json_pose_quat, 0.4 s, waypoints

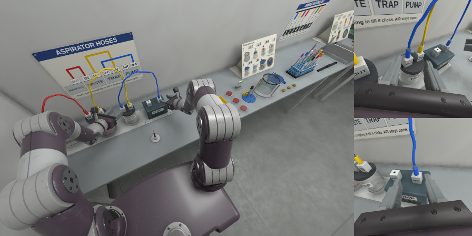R 591 -236 191, 87 31 -39, 33 -94 -1, 50. L 598 70 224, 72 -59 -36, -64 -77 -1, 50. Base. Camera 9 -33 864, 50 -25 -83, -45 -89 0
{"right": {"position": [0.591, -0.236, 0.191], "rotation": [0.096, -0.822, -0.140, -0.543], "gripper": 0.050}, "left": {"position": [0.598, 0.070, 0.224], "rotation": [0.187, 0.776, -0.283, 0.532], "gripper": 0.050}, "base": [0.000, 0.000, 0.000]}

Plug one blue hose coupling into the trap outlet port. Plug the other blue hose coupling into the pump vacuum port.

{"right": {"position": [0.544, -0.240, 0.214], "rotation": [0.097, -0.822, -0.141, -0.543]}, "left": {"position": [0.551, 0.077, 0.248], "rotation": [0.188, 0.776, -0.284, 0.531]}}
